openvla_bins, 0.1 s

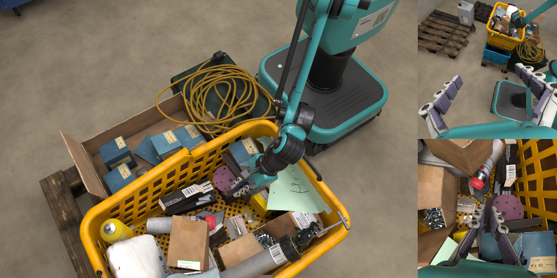R 92 160 1095, -46 52 72, -27 -85 45, 12. L 885 -335 851, -57 73 37, -79 -61 -1, 116. Camera 1206, -3 -47 -88

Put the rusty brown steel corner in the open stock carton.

126 125 119 128 128 128 0 128 128 128 128 128 128 255
